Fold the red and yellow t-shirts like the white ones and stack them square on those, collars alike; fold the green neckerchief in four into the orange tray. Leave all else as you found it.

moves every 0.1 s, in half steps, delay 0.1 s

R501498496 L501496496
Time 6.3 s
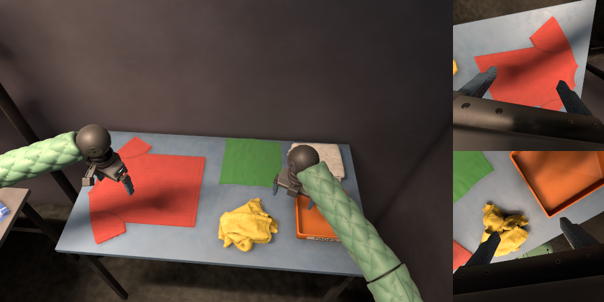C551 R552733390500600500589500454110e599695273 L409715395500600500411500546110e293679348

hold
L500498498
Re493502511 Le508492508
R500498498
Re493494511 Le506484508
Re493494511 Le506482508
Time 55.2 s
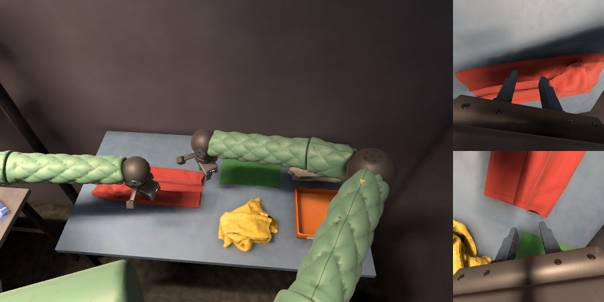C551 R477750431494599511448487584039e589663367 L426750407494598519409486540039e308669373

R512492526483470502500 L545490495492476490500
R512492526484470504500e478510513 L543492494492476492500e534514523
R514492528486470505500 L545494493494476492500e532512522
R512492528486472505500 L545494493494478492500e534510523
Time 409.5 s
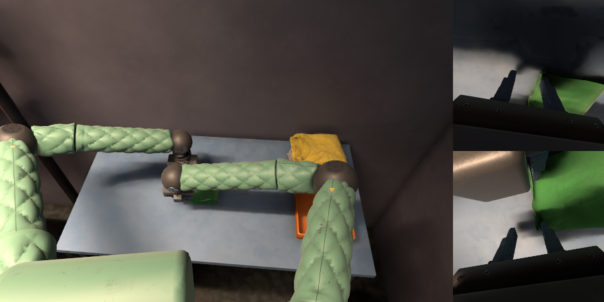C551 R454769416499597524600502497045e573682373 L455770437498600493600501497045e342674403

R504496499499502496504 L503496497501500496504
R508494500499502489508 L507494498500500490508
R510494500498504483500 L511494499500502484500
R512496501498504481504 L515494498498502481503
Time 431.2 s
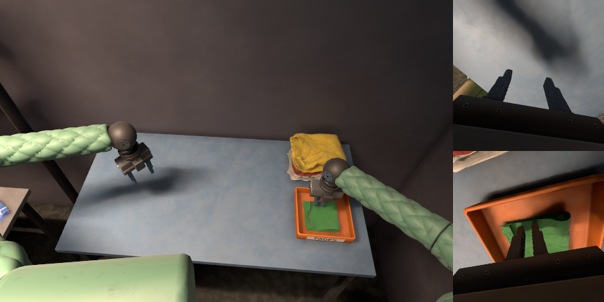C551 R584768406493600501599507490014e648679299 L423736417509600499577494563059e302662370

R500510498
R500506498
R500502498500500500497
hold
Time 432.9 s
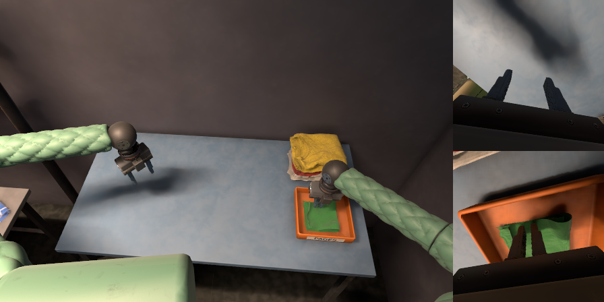C551 R584771406494600501599506490011e647680299 L423736417509600499577494563059e302662370

R499502498500500500500
R497502497500500498511
R494502499
R494502499500500500505
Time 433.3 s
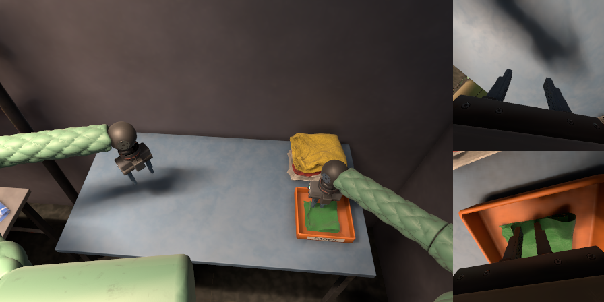C551 R584771406494600501599506490022e647681300 L423736417509600499577494563059e302662370

R494502499500500500500
R497502497499500498505
R494502499
R494502499500500500505
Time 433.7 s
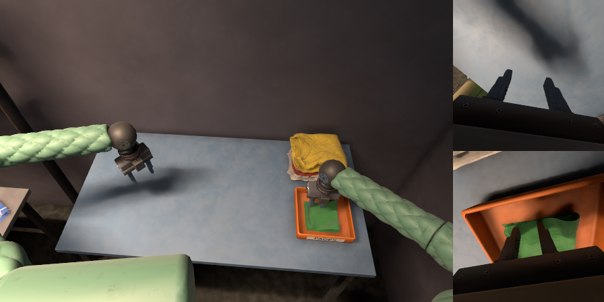C551 R582771406496600501599504490032e647681301 L423736417509600499577494563059e302662370

R494502499500500500500
R495502497500500498505
R495502497
R494502499
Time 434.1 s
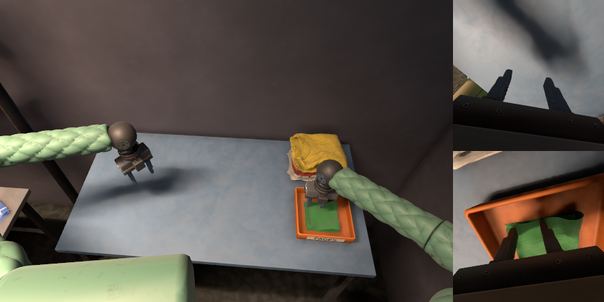C551 R581771406497600501599503490042e646681302 L423736417509600499577494563059e302662370

R496502499499500498500e491500518
Re491498520
R499502498500500498500
hold
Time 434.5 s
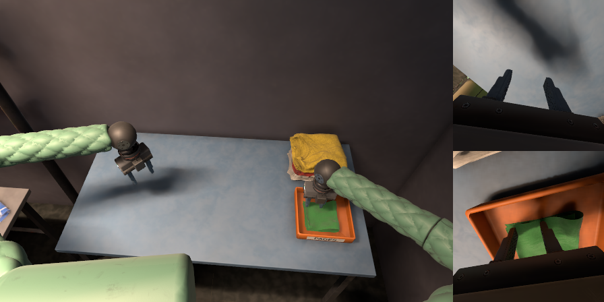C551 R581771407499600500600501490042e646680303 L423736417509600499577494563059e302662370

hold
hold
R500492498
R500482498
R500470498
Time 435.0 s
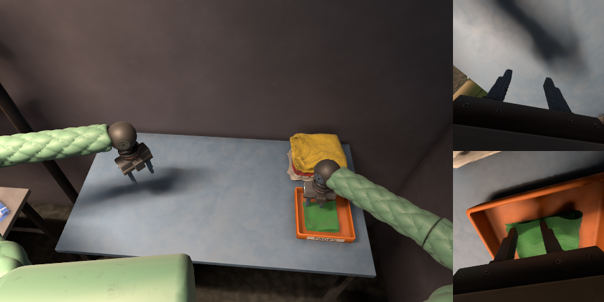C551 R580770407499600500600501490042e646679303 L423736417509600499577494563059e302662370

R501462496
R501460494500500502500
R501460494
R502462492500500502500
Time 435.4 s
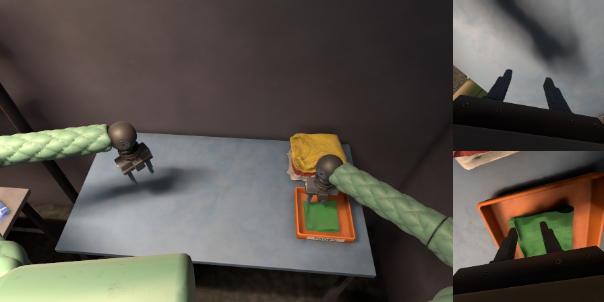C551 R581763406499600500599502490042e647677302 L423736417509600499577494563059e302662370

R502464492501500502500
R502472492501500502500
R501480494500500502500
R501490496
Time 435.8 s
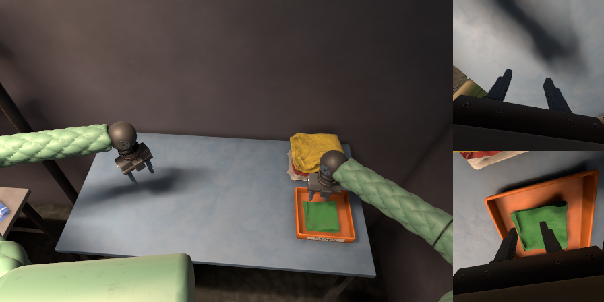C551 R581756405497600501599503490042e648675299 L423736417509600499577494563059e302662370

hold
R500498498
hold
R501494496502500500513
R498480491e499492504
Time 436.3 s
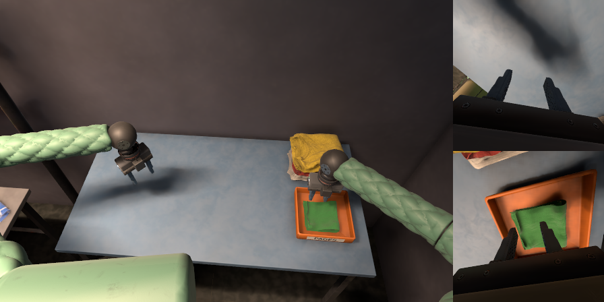C551 R581756405497600500599503490042e648674299 L423736417509600499577494563059e302662370

R496462484506500499527e503484495
R490446475511500499500e509480482
R486438464513500499509
R481438458515500499500
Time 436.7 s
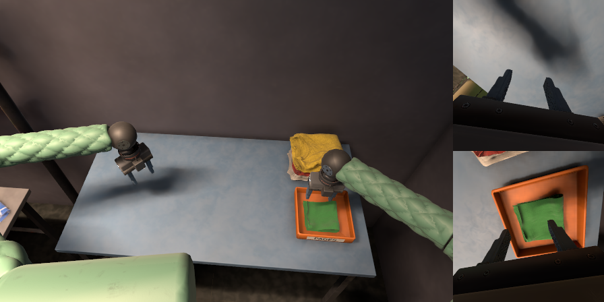C551 R579747401498600506599503490077e650671295 L423736417509600499577494563059e302662370

R480442454515500499506
R475448451514500501500
R472452448514500501505
R472456448514500501500
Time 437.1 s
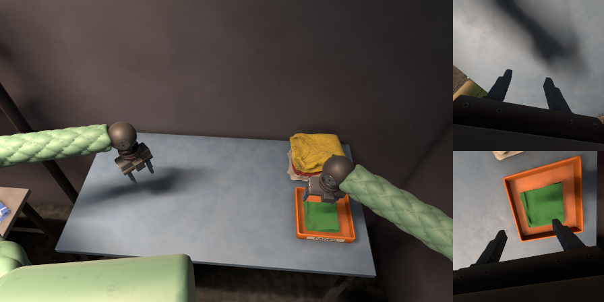C551 R574735391498598517599504491089e654667285 L423736417509600499577494563059e302662370

R468456445516500502505e510486461
R468456445516500502500
R468456445514500503504
R469458443514500503500
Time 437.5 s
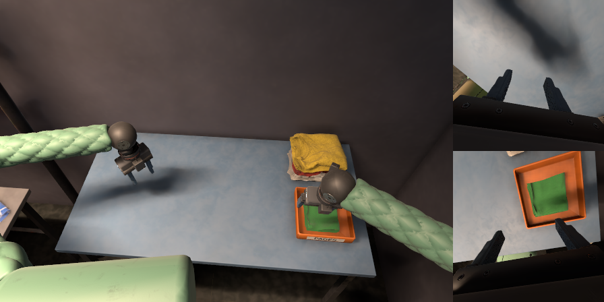C551 R567726380497596529599506491098e656665274 L423736417509600499577494563059e302662370

R472460448514500501500
R476468457512500501500
R482478471508500502500
R491490485
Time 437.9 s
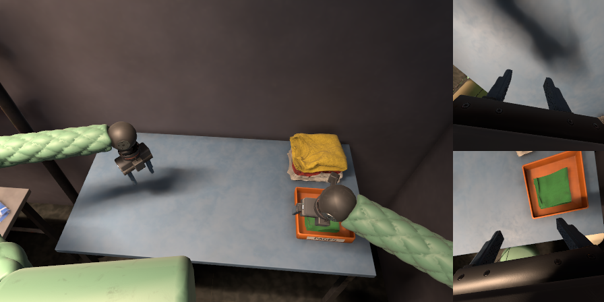C551 R562719370496593538599508492098e658663266 L423736417509600499577494563059e302662370

R499496496500498500503
R500498498
R500498498500500500500
hold
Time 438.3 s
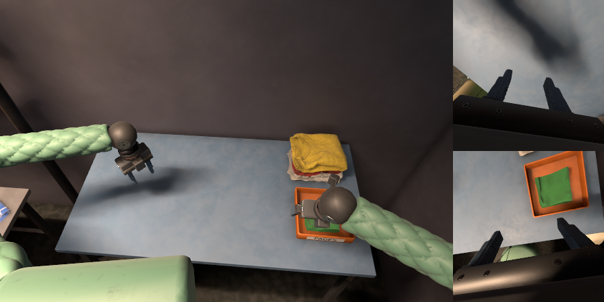C551 R561718369495592538599508492101e658663264 L423736417509600499577494563059e302662370

hold
hold
hold
hold
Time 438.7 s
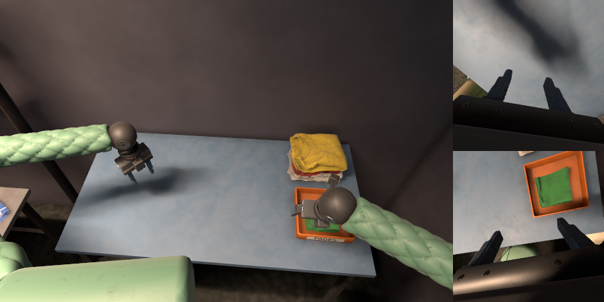C551 R561718369495592538599508492101e658663264 L423736417509600499577494563059e302662370

hold
hold
hold
hold
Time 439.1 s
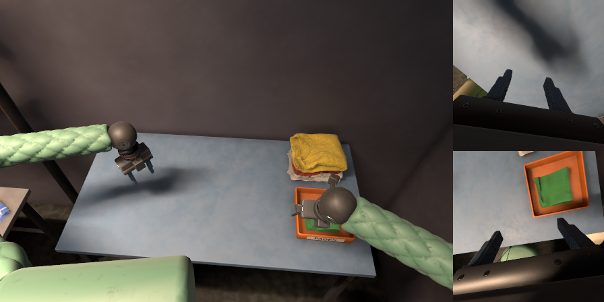C551 R561718369495592538599508492101e658663264 L423736417509600499577494563059e302662370

done
